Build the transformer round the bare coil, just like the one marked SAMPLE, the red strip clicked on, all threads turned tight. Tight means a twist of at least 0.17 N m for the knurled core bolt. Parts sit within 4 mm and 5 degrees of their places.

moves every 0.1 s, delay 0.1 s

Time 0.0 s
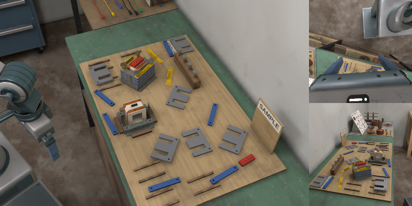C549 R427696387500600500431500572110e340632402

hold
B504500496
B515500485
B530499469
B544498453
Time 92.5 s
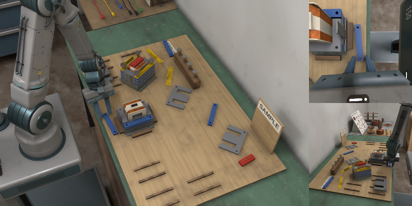C549 R452778479516594471412500453030e421640474

hold
R500500500500500500470
hold
hold
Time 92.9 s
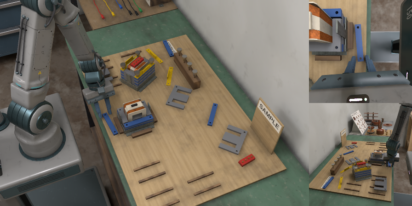C549 R452778479516594471412500453018e421640474

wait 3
R496500508
R492500517
R488500529
R486500536
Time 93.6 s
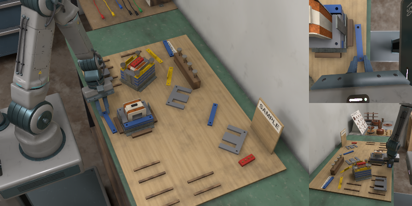C549 R449778483516594471412500453018e421641476

R484500540
R483499539
R486500532
R490500524500500501510
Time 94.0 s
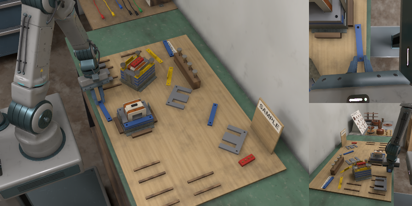C549 R443778499516594471412500453018e419643482

R495500513
hold
hold
hold
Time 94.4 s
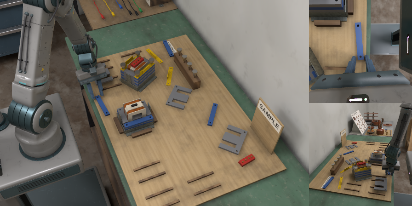C549 R441778504515594471412500453028e419644483

R501500499501500500500
R502500497503500501500
R504500492509500504500
R507500487515500508500
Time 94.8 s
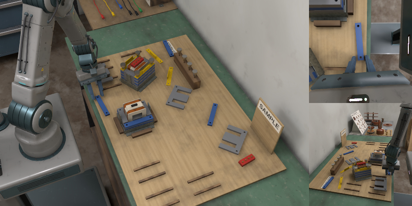C549 R442778503513596476412500453028e420643480

R508500484518500510500
R508501485517500509500
R506501490512500506500
R504501494507500503500
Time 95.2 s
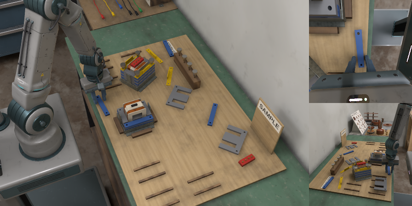C549 R445779497501600497412500453028e427639467

R502501498503500501500
hold
R500500500
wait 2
R500500500500500500472
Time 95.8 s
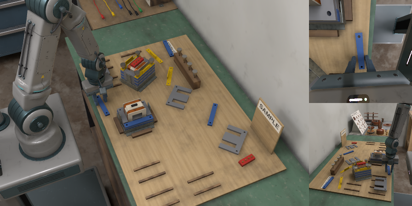C549 R445779496500600500412500453028e428639466

hold
hold
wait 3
R500492500
R502484499500502501500
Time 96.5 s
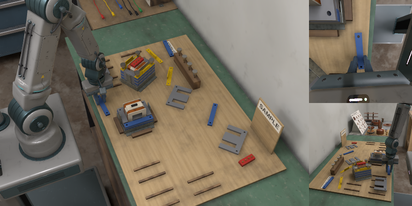C549 R445778497500600500412500453018e428639465

R510478498500511500500
R519477496500521500500
R531474494500533500500
R540471492500543500500
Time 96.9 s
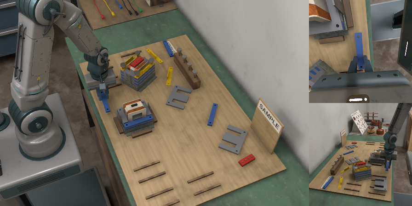C549 R452769495500600500402500478018e423635457

R546470490500549500500
R547470490500551500500
R548473490500552500500
R547477491500551500500
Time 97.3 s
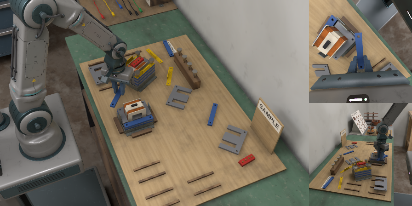C549 R471757491500600500412500547018e422634453

R545486491500548500500
R540494492500543500500
R530500494500533500500
R519501496500521500500
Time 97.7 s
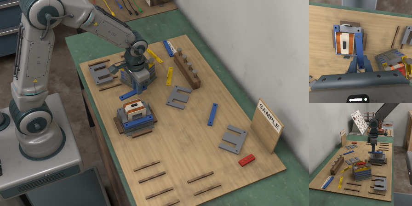C549 R487753488500600500453500588018e428636456

R508500498500510500500
hold
R500500500
hold
hold
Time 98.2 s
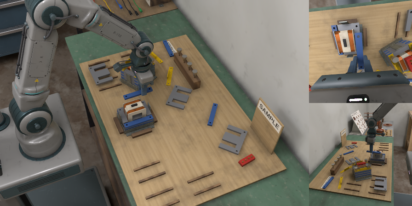C549 R489753487500600500461500592018e429637456

R499505499
R499510499
R499514499
R499515500
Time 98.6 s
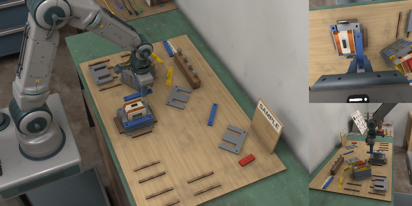C549 R489757487500600500461500592018e431638457

R500518500
R500520499499500500500
R500517499
R500513499
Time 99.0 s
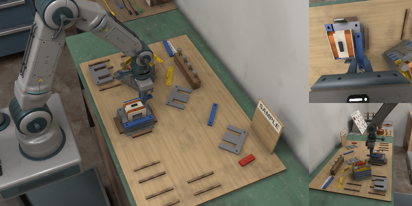C549 R489765487500600499461501592018e436640460

R500508499
R501506499500500500510
R501503500500500500505
hold
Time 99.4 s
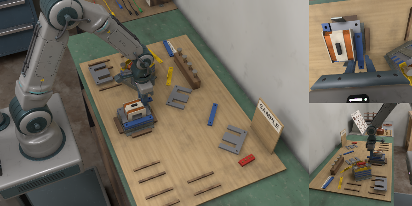C549 R489767486500600499461501592023e438641461

hold
R502499501
R508499503
R515500506e506505507
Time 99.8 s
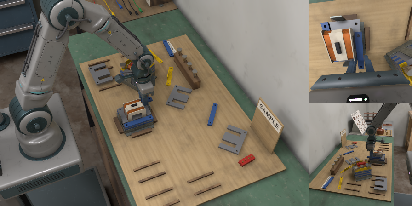C549 R490767487500600499461501592023e438642461

R517500507
R514500506
R508500503
hold
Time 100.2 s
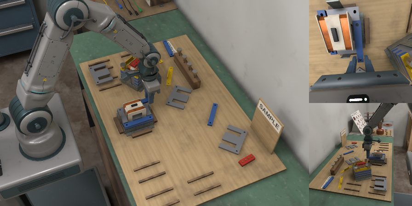C549 R496767489500600499461501592023e441644464

hold
hold
R500499500501500499477
hold
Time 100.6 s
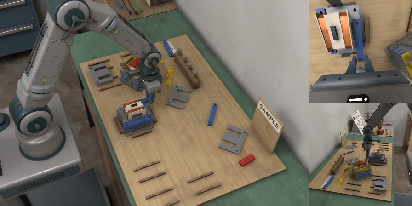C549 R496767489500600500461500592018e441644464

R500500500500500500500
hold
R498500499
R494500498
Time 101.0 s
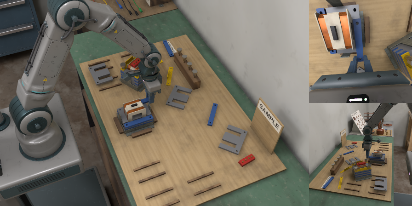C549 R496767489500600499461500592018e441644464

R490500496
R486500494
R486500494
R488500495
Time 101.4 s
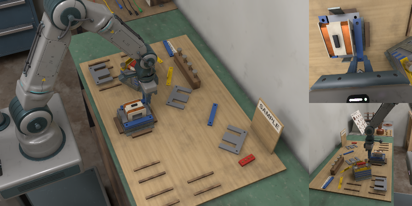C549 R491767487500600500461500592018e438642462

R493500497
R497500498
hold
hold
R500500500500500500510
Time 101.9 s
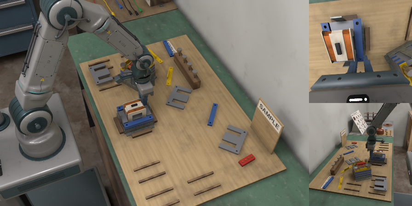C549 R489767487500600500461500592018e437641462

R500500500500500500505
hold
hold
R500498500
R500489500
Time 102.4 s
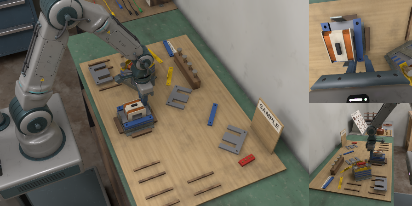C549 R489767487500600500461500592023e437641462

R501479499
R508470496500502500500
R518470492500505500500
R536482485500510500500
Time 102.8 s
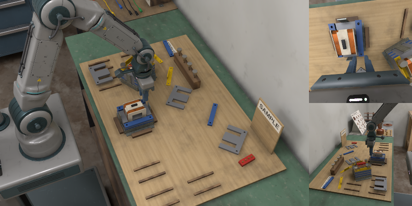C549 R492757485500600500464500593023e432639458

R551498479500514500524
R562509474500517500500
R565511472500518500500
R565510471500518500500
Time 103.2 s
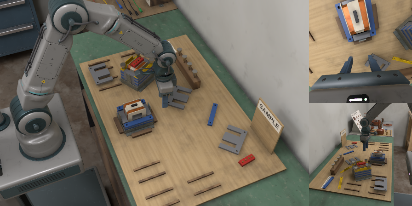C549 R515758475500600500485500599047e446646459

R565510472500518500500
R565511472500519499500
R565511471500519499500
R566510472501518499500
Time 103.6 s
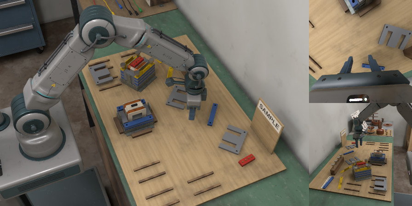C549 R541762464500600499511501599047e465659458

R566510472501518499500
R563510472500518499500
R559510474500517500500
R548509479500513499500
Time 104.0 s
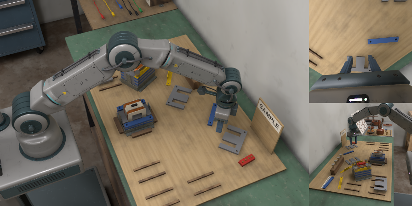C549 R566766453499600500535501594047e482681453

R533507486500509499500
R516503494
R506501498
hold
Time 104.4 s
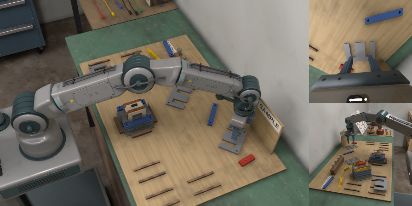C549 R575768449500600500543501590047e488693450

hold
hold
R499508500500501500500
R499517500
R499522500
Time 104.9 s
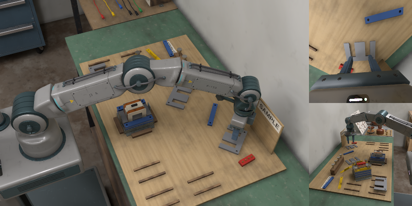C549 R575770449500600500543500590047e488694450

R500520500
R500516500
R500513500
R500508500
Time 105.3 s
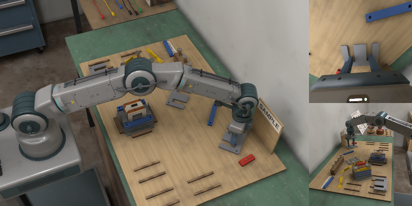C549 R575777449500600500543500590047e489697450

R500504500
hold
hold
R500500500500500500460
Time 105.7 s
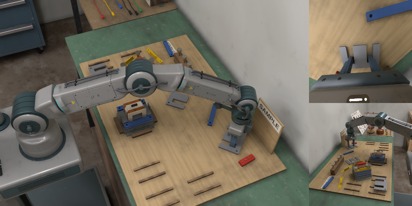C549 R575779449500600500543500590047e489697450

R500500500500500500460
R500500500500500500460
R500500500500500500490
R500500500500500500490
R500500500500500500490
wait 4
R499493500
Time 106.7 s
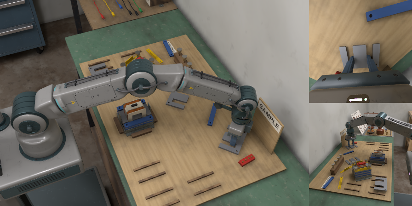C549 R575779449500600500543500590038e489698450

R496486500500501500500
R485481501500504500500
R471483501500507500500
R455485502500511500500
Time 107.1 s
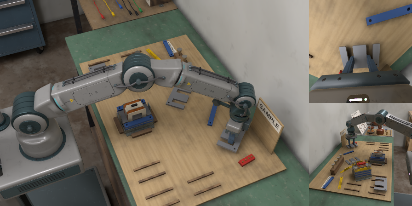C549 R569774449500600500548500588038e485687452

R444486502500513500500
R438486502500515500500
R437488502500515501500
R437488503500515501500
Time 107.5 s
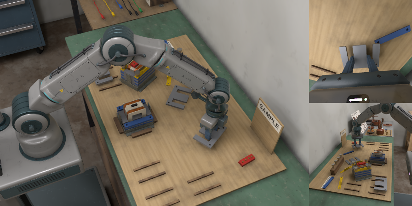C549 R546769450501600500564499577038e470665456

R437488502500515501500
R437488502500515501500
R438488502500515501500
R438488503500515501500
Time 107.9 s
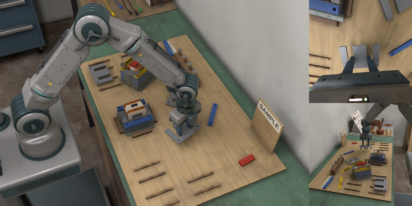C549 R521765451501600500579499561038e453650458

R438488503500515501500
R440489502500514501500
R446490501500513501500
R459492501500510501500
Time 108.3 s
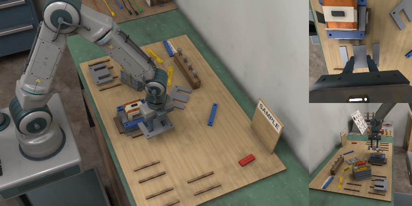C549 R497761452501600500590499544038e435639456

R473494501500507501500
R488497500
R496498500
hold
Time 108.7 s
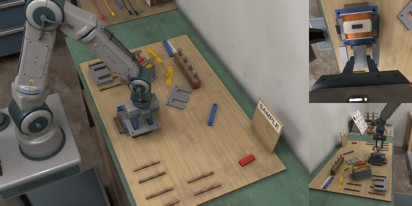C549 R490760452500600500592500539038e429637454

hold
R499505502
R498511504
R498514505
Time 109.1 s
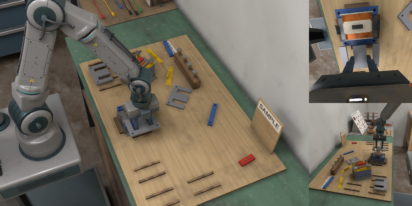C549 R489762453500600500592500539038e431637455

R498511505501500500500
R498508504
R498504505
R497501507
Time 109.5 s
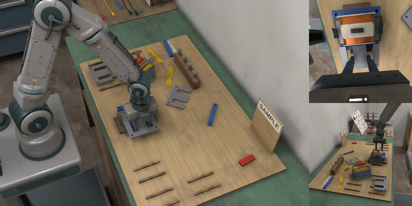C549 R489766455500600501592500539038e433639457

R496499510
R494499513
R494500514499500500500
R494500513
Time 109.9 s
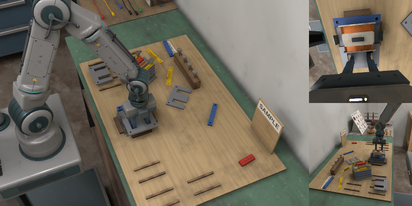C549 R487766459500600500592500539038e432638458

R495500511
R496500508
R498499504
R499499502
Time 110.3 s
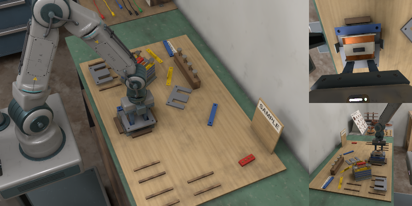C549 R485767463500600500592500539038e431638460

hold
hold
hold
R500500499500500500510
R500500499500500500508
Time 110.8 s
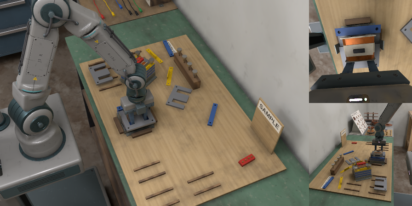C549 R485767463500600500592500539038e431638460

hold
R500500500
R500499500
R500493500
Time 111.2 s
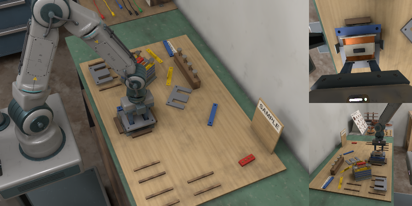C549 R485767463500600500592500539046e431638460

R501487497
R506487486
R511492474
R513499471
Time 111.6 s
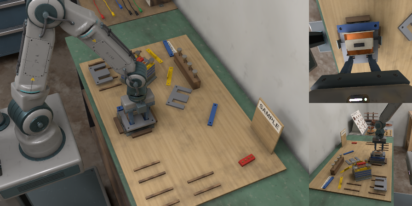C549 R487762458500600500592500539046e429637457

R510504477
R505510487
R502514495
R499514500
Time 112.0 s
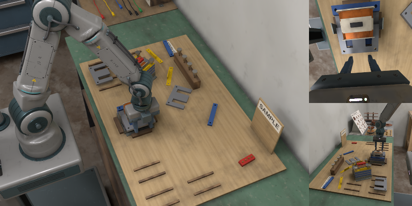C549 R490766451500600500592500539046e434639456

R498510504
R496505508
R495501512
R494500514
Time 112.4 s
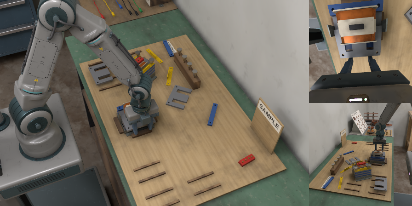C549 R489768454500600500592500539046e435640458

R494500515e494499509
R495500512
R496500509
R498500505
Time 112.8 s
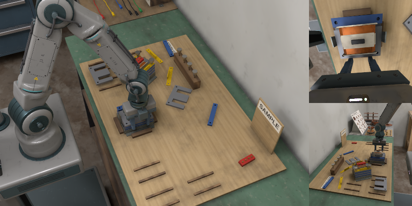C549 R487768459500600500592500539046e433639460

hold
hold
R501494497
R504487494500500500486
R511483496500502500500
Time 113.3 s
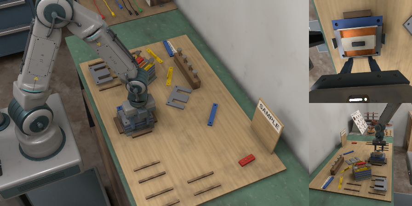C549 R487767459500600500592500539043e432639459

R519485502500505500500
R535492509500510500500
R549498513500514500500
R560502515500517500500
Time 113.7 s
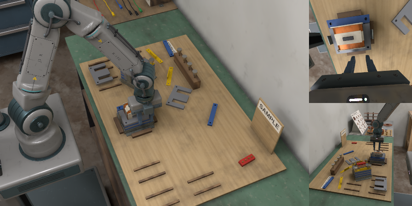C549 R497762460500600500595500530032e437642463

R563502515500518500500
R564501515500518500500
R564501516501518500500
R564502516501518500500
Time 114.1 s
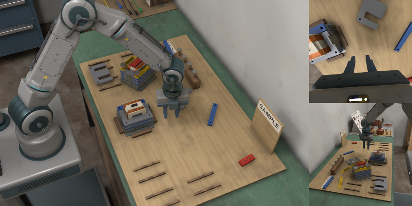C549 R522762467499600499600501505032e453654472

R563503515500518499500
R562507514500517499500
R557511514500516499500
R543512510501512499500
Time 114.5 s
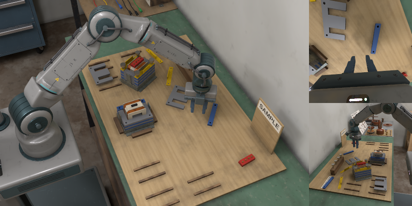C549 R547764473499600499598501481032e469673476

R528509506501508499500
R513504503
hold
hold
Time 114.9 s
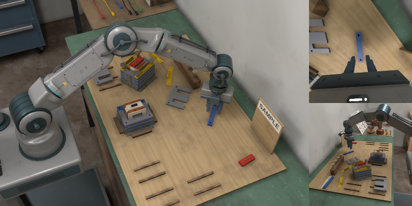C549 R557768475499600500596501472032e474680475

hold
hold
R499508502500501500500
R497516504
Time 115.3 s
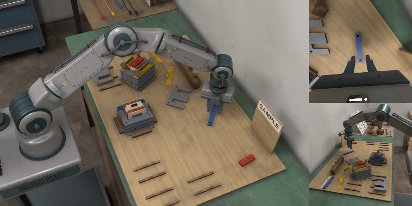C549 R557768475500600500596500472032e474680476

R497522503
R499520501
R500516499
R500512500
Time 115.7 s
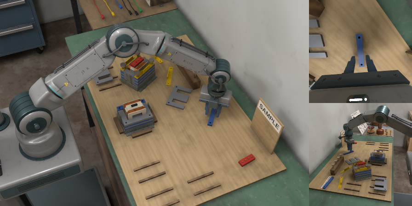C549 R556776477500600500596500471032e475683477

R500508500
R500505500
hold
hold
